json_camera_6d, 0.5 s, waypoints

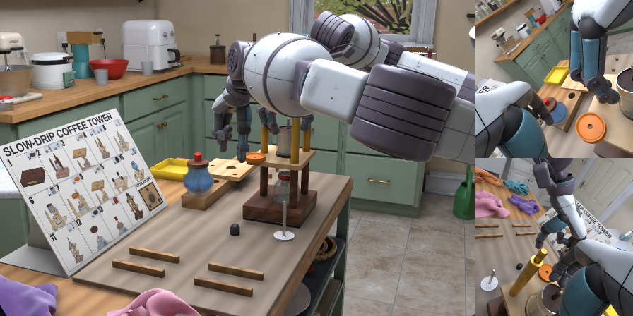R 129 -82 1319, 1 96 30, -97 8 -23, 60, tips 21 18 153, 33 98 155, 9 99 155. L -13 -21 1267, 0 96 29, 51 26 -82, 43, tips 21 -14 154, 22 -101 155, 9 -55 92. Base. Camera 559, 0 -96 -30
{"right": {"position": [0.129, -0.082, 1.319], "rotation": [0.249, 0.284, -0.926, -0.969, 0.083, -0.234], "gripper": 0.060, "thumb": [0.021, 0.018, 0.153], "index": [0.033, 0.098, 0.155], "middle": [0.009, 0.099, 0.155]}, "left": {"position": [-0.013, -0.021, 1.267], "rotation": [0.859, -0.147, 0.491, 0.512, 0.255, -0.820], "gripper": 0.043, "thumb": [0.021, -0.014, 0.154], "index": [0.022, -0.101, 0.155], "middle": [0.009, -0.055, 0.092]}, "base": [0.000, 0.000, 0.000]}

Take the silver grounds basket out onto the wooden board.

{"right": {"position": [0.129, -0.082, 1.319], "rotation": [0.250, 0.285, -0.926, -0.968, 0.071, -0.239], "gripper": 0.047, "thumb": [0.022, 0.025, 0.153], "index": [0.033, 0.090, 0.155], "middle": [0.009, 0.091, 0.154]}, "left": {"position": [-0.013, -0.021, 1.266], "rotation": [0.855, -0.153, 0.496, 0.519, 0.262, -0.813], "gripper": 0.044, "thumb": [0.021, -0.014, 0.154], "index": [0.022, -0.101, 0.155], "middle": [0.009, -0.055, 0.093]}, "base": [0.000, 0.000, 0.000]}
